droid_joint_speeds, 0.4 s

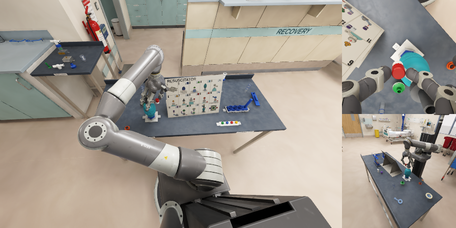R joints -71 74 -104 108 27 126 155, 528 125 216, -3 5 -100, -50 87 6, 24, tips 0 -25 176, 30 98 175, 0 22 178, -30 97 175. Torso joints 684. Base. Camera 10 142 781, 55 -12 -82, -21 -98 0

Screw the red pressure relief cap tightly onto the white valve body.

[-0.09, -0.44, 0.31, -0.06, -0.06, -0.62, -1.28, 0.80, 0.000, 0.000, 0.000, 0.000, 0.041, -0.026, 0.000, 0.004, 0.000, 0.000, 0.047, -0.028, 0.000, 0.000, 0.000, 0.000]
